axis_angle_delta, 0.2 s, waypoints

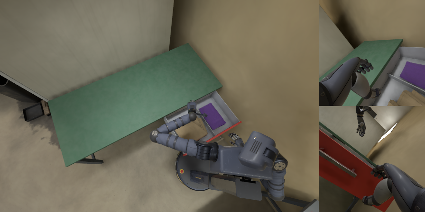R 282 -178 753, 56 42 -71, 57 42 70, 72, tips 15 4 124, 21 90 125, 4 90 125, -12 91 122, -27 92 108. L 465 235 966, 22 -20 -96, -98 -6 -21, 61, tips 15 -9 124, 21 -85 125, 4 -85 125, -13 -85 121, -27 -88 109. Base. Camera -61 495 2183, 38 4 -92, 13 -99 1

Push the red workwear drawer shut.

right position: 0.2 0.2 -1.0; rotation: 0.59 -0.61 0.53 0.3; gripper: 7.2; thumb: 0.0 0.1 0.0; index: 0.0 0.0 0.0; middle: 0.0 0.0 0.0; ring: 0.0 -0.1 0.0; little: 0.0 -0.1 0.0
left position: 0.0 0.0 0.0; rotation: -0.08 0.01 -1.00 0.5; gripper: 6.2; thumb: 0.0 0.0 0.0; index: 0.0 0.1 0.0; middle: 0.0 0.1 0.0; ring: 0.0 0.1 0.0; little: 0.0 0.0 0.0
base: 0.0 0.0 0.0
